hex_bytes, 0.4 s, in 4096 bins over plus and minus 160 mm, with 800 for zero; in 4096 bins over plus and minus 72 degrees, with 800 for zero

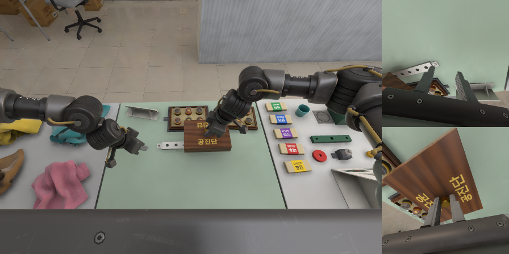R 70 611 361, -33 94 8, -26 0 -97, 20. L -204 629 311, 21 93 31, -83 0 56, 46. Base. Head 0 58. Camera 721, 0 85 53, 100 0 0

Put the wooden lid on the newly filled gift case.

4D4489932800800800E34B7987A6437E17FE7B794F800800800800800
